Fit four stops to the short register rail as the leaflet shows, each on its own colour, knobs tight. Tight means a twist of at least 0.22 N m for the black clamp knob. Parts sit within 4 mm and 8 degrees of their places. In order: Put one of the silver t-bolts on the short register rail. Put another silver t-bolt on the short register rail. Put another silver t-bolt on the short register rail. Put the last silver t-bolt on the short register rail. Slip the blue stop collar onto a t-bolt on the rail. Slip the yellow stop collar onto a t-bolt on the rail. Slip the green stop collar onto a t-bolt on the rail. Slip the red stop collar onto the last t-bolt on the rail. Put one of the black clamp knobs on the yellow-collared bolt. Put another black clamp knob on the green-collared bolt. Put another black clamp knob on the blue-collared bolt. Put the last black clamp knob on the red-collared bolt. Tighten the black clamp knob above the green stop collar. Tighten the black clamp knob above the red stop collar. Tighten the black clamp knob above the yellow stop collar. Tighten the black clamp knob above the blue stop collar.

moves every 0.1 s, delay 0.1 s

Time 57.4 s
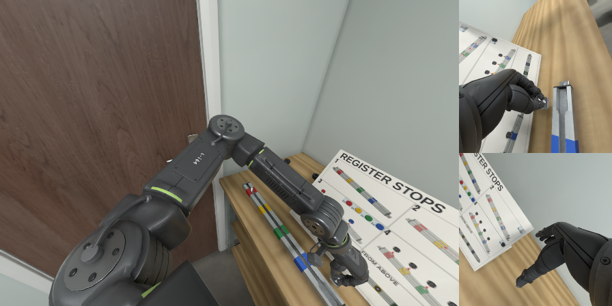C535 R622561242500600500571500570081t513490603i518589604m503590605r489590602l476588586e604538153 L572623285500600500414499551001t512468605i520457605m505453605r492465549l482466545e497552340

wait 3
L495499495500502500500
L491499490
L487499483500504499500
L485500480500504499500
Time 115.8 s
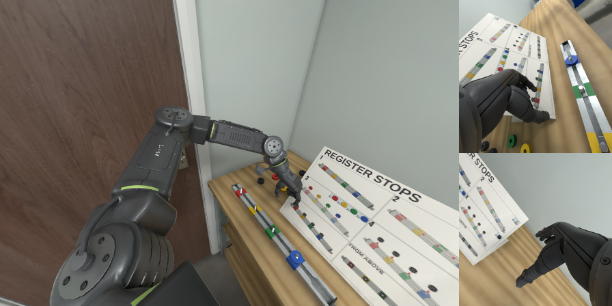C535 R622561242500600500571500570081t513490603i518589604m503590605r489590602l476588586e604537153 L551611340500600499418500558031t513491605i513431605m505463562r491466555l482467550e464547345

L505500567501491500500
L519506561501491500500e537511502
L530512550501492500500e548514500
L535515538501493500500e552516497
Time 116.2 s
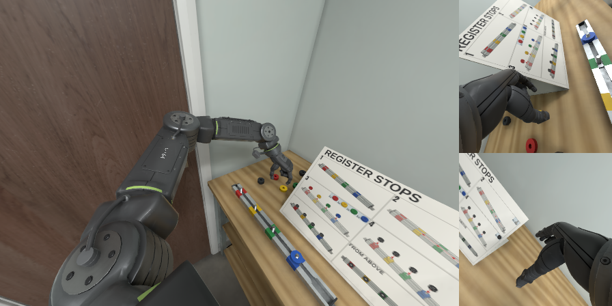C535 R622561242500600500571500570081t513490603i518589604m503590605r489590602l476588586e604537153 L555612364500600499412500548031t513491605i513431605m505463562r491466555l482467550e472552345

L530524525501495500500e547519495
L523530516501496500500e537525495
L513531508e524526495
L506525503
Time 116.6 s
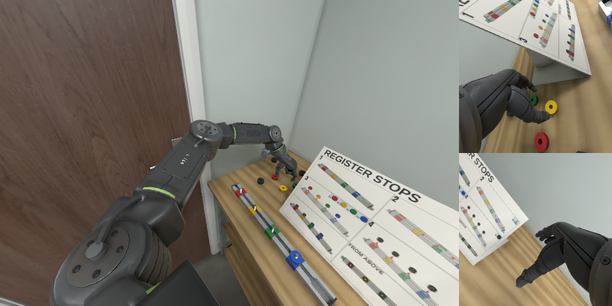C535 R622561242500600500571500570081t513490603i518589604m503590605r489590602l476588586e603537153 L563619372499600499410500544031t513491605i513431605m505463562r491466555l482467550e483557344

L502517501
L500510500
hold
hold
